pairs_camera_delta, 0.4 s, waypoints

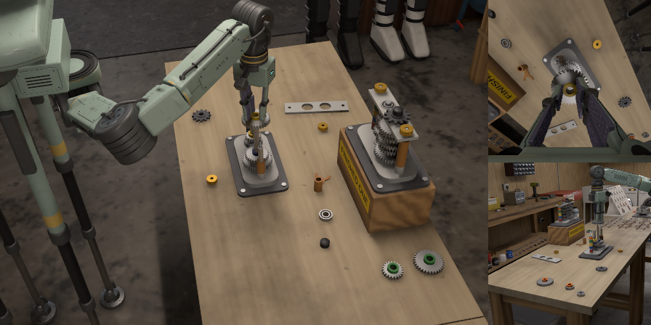R 28 -122 1404, 4 74 68, -91 -25 33, 22. Base. Camera 1054, -4 -74 -68

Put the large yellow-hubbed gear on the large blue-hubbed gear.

position x=+1 y=+23 z=+23 grip=-10 | base forward=+0 left=+0 turn_left=+0.0
